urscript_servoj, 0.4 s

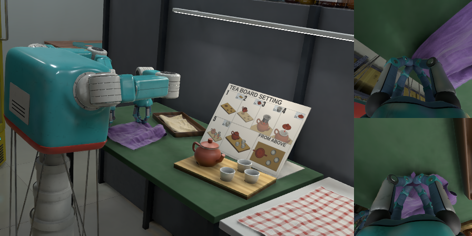R joints 92 8 -77 68 -92 85 -13, 449 74 35, -1 0 -100, 0 -100 0, 7, tips 0 -10 121, 9 0 120, 0 11 120, -8 0 119. L joints 84 35 -80 134 -99 86 117, 265 80 36, 1 0 -100, 100 4 1, 3, tips 0 8 121, 8 0 120, 0 -8 120, -10 0 119. Torso joints 346. Base. Camera -584 -1384 628, 62 73 -30, 78 -62 9
servoj([1.6072, 0.1479, -1.3409, 1.1875, -1.6100, 1.4886, -0.2237]) # right
rq_move(240) # right
set_thumb([0.000, -0.010, 0.121]) # right
set_index([0.009, 0.000, 0.120]) # right
set_middle([0.000, 0.011, 0.120]) # right
set_ring([-0.008, 0.000, 0.119]) # right
servoj([1.4679, 0.6156, -1.3908, 2.3326, -1.7340, 1.5057, 2.0478]) # left
rq_move(249) # left
set_thumb([0.000, 0.008, 0.121]) # left
set_index([0.008, 0.000, 0.120]) # left
set_middle([0.000, -0.008, 0.120]) # left
set_ring([-0.010, 0.000, 0.119]) # left
set_torso([0.346])
set_base([0.000, 0.000, 0.0000])

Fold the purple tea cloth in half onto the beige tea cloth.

servoj([1.6657, 0.2295, -1.2912, 1.2985, -1.5855, 1.5226, -0.1041]) # right
rq_move(255) # right
set_thumb([0.000, 0.001, 0.114]) # right
set_index([-0.007, 0.000, 0.110]) # right
set_middle([0.000, -0.004, 0.112]) # right
set_ring([0.005, 0.000, 0.111]) # right
servoj([1.5663, 0.6498, -1.2979, 2.3723, -1.6001, 1.5651, 2.0005]) # left
rq_move(255) # left
set_thumb([0.000, -0.003, 0.114]) # left
set_index([-0.007, 0.000, 0.111]) # left
set_middle([0.000, 0.007, 0.110]) # left
set_ring([0.004, 0.000, 0.111]) # left
set_base([0.000, 0.000, -0.0005])
